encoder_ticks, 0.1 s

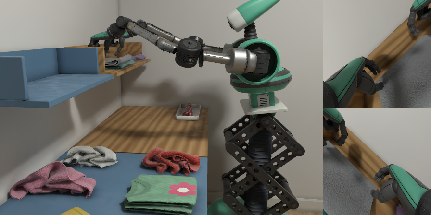R joints 104 13 -64 42 63 -57 12, 773 -89 417, 32 10 -94, 91 26 34, 28, tips 15 25 124, 24 68 125, 6 68 126, -10 40 64, -21 39 59. L joints 103 17 -61 43 62 -58 8, 776 130 414, 33 -8 -94, -91 25 -34, 28, tips 15 -25 125, 23 -68 126, 6 -69 125, -10 -40 65, -22 -40 58. Torso joints 238. Base. Camera 243 1557 511, 15 -96 -23, -99 -15 0
3235,2199,1323,2527,2762,1396,2186,28,15,25,124,24,68,125,6,68,126,-10,40,64,-21,39,59,3217,2241,1357,2541,2751,1387,2141,28,15,-25,125,23,-68,126,6,-69,125,-10,-40,65,-22,-40,58,238,0,0,2048

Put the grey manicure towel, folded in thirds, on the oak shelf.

3230,2205,1325,2536,2753,1421,2191,26,15,26,124,23,68,126,6,68,126,-10,41,65,-21,39,60,3211,2246,1361,2550,2744,1411,2146,27,15,-26,125,24,-68,126,6,-68,126,-10,-40,65,-21,-40,59,238,0,0,2048
